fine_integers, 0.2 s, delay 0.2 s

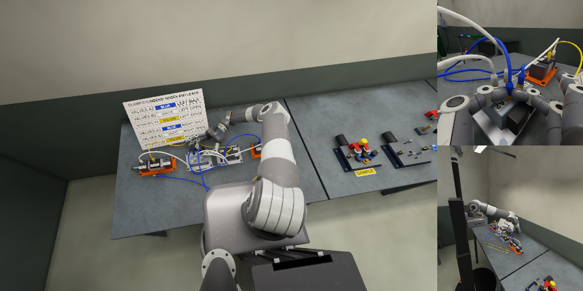R 457 193 65, -67 73 -14, 74 68 0, 6, tips 0 -17 159, 30 95 177, 0 12 161, -30 94 176. Base. Head -7 62. Camera 1 148 981, 47 -6 -88, -13 -99 0
45678,19337,6523,-7045,-16022,-6138,597,0,-1689,15866,3034,9462,17665,0,1238,16087,-3034,9406,17595,0,0,0,-1275,10820

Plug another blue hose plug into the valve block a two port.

45853,19108,5086,-7071,-16160,-6096,0,0,-282,14933,3034,9451,17673,0,-758,14778,-3034,9417,17587,0,1,1,-1302,10812
